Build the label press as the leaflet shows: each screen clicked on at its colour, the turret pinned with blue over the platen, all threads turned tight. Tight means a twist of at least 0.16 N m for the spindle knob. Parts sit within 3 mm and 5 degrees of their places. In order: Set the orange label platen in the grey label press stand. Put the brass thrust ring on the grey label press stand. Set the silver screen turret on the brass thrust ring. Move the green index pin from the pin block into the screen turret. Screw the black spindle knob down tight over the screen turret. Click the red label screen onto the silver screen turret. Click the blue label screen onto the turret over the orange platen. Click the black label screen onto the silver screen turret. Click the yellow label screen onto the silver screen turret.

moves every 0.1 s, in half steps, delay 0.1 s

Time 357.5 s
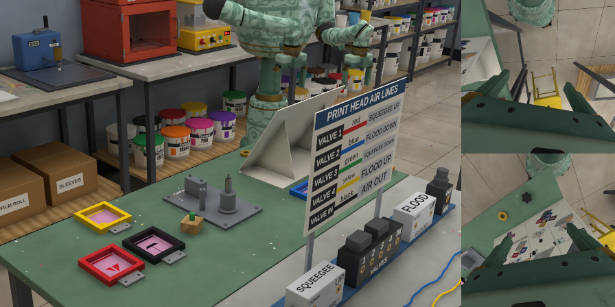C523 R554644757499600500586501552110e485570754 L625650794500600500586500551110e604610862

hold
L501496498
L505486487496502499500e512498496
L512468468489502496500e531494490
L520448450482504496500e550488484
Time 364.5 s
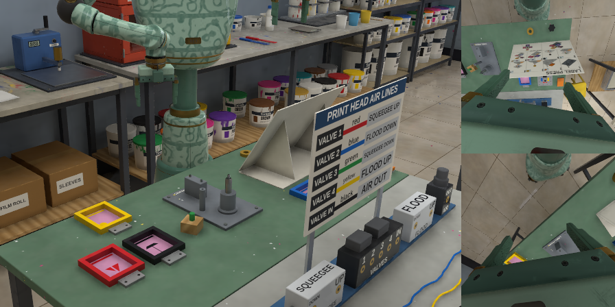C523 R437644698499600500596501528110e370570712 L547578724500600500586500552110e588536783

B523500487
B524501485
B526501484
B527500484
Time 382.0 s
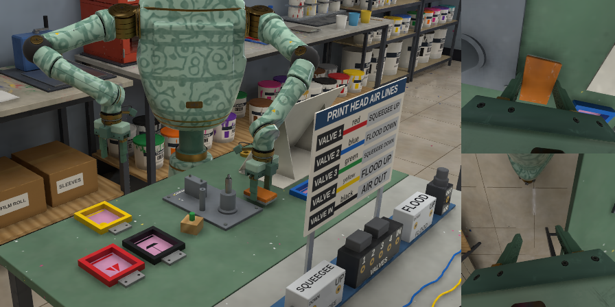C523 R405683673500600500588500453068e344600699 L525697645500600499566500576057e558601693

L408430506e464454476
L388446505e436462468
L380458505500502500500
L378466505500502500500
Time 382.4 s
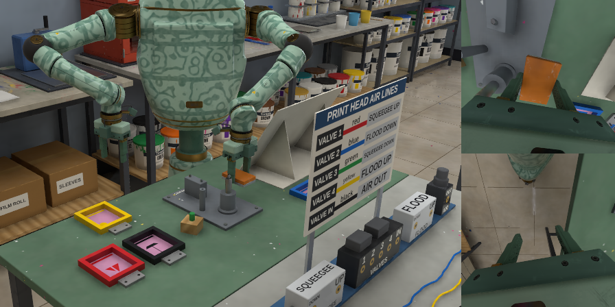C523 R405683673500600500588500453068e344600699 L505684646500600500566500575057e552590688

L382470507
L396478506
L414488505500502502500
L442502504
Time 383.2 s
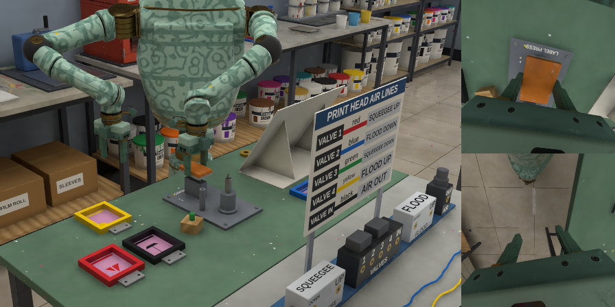C523 R405683673500600500588500453068e344600699 L474681647499600500567500574057e527591683

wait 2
L502504500500498498500
L504512500
L502512502
L502508502
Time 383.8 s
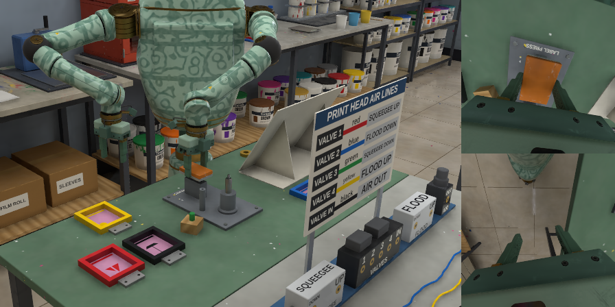C523 R405683673500600500588500453068e344600699 L475682647500600500567500575057e526592684

L500512500
L500516500
L500512502
hold
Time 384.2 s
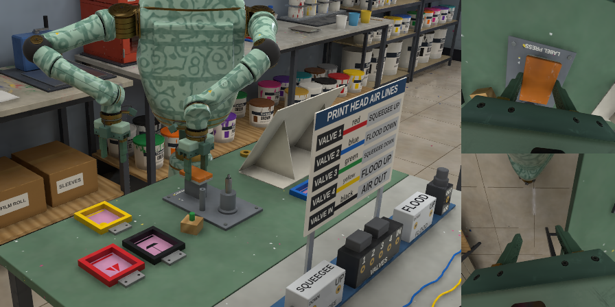C523 R405683673500600500588500453068e344600699 L475685647500600500567500574058e526595684

hold
L502500500500500500515
hold
hold
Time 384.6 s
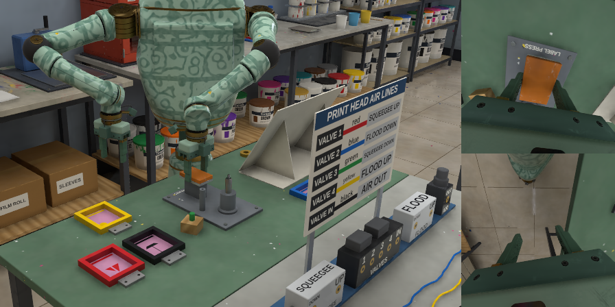C523 R405683673500600500588500453068e344600699 L475686647500600500567500575072e526595684

hold
hold
hold
L500464502
L500428502
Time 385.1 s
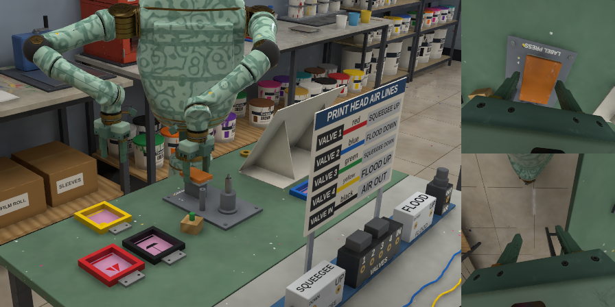C523 R405683673500600500588500453068e344600699 L475685647500600500567500575073e526595684

L500404500e514428495
L500392500
L498388500
L500390500
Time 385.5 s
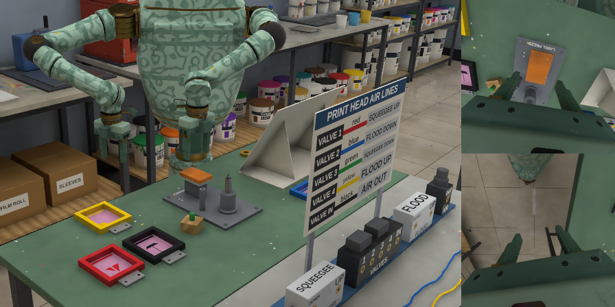C523 R405683673500600500588500453068e344599699 L475664647500600499567501575073e529581683

L500396500
L500408502
L500430502
L500452500
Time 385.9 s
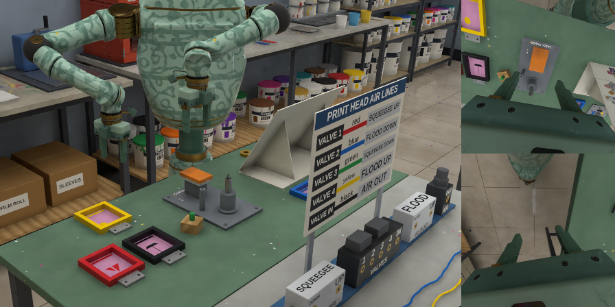C523 R405683673500600500588500453068e344600699 L475643647500600499567500575073e532567685

L500476500
hold
hold
hold
hold
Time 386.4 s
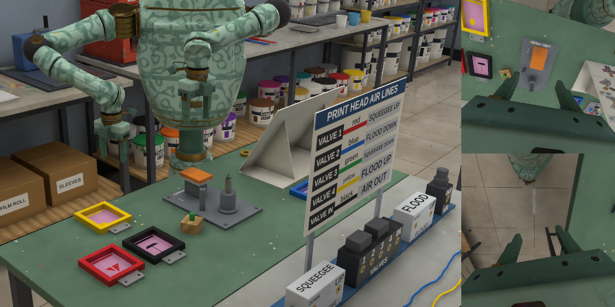C523 R405683673500600500588500453068e344600699 L475638647500600500567500575073e532564686

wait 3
B500499503
B499497511
B497495524
L500500502 B495492536
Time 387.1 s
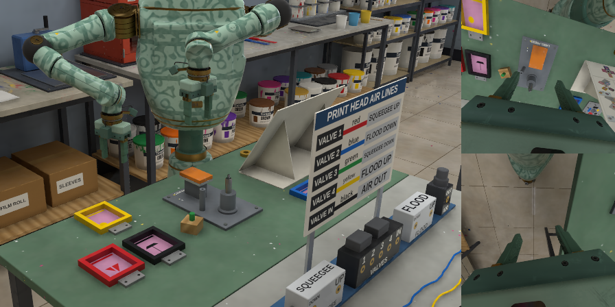C523 R406683672500600500589500455068e344600697 L476638647500600500565500576073e533564687

B494489548
B494486556
B493484564
B492483571
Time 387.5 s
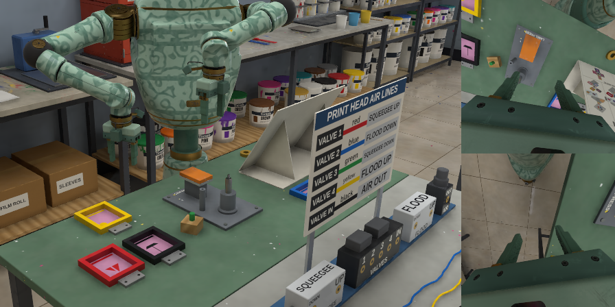C523 R415683666500600500595500469068e349600683 L488638652500600500552500585073e538564699

B492482575
B492482576
B492482576
B492482574
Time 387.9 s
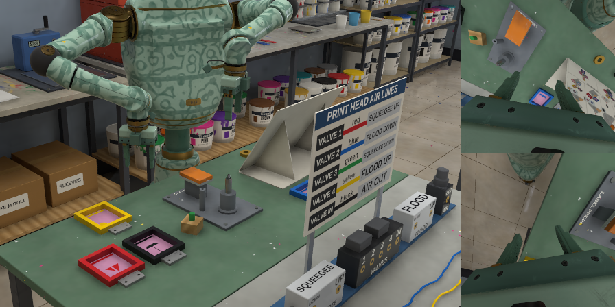C523 R430683660500600500600500491068e361600662 L504639663500600500532500595073e542564719

B493484568
B493486561
B494487553
B495490543
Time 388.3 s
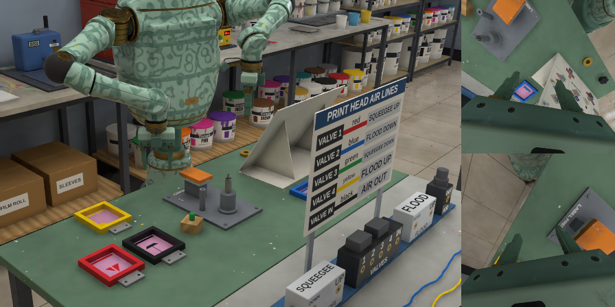C523 R443683657500600500599500511068e377600645 L516639675500600500512500599073e541564738

B497493532
B498495519
hold
hold
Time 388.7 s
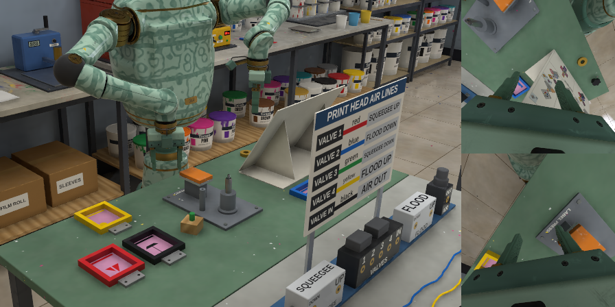C523 R449683656500600500598500519068e386600638 L520639680500600500504500600073e540564747

hold
hold
R502496504 L501496506500500500495
R515478521500502500500 L507478525
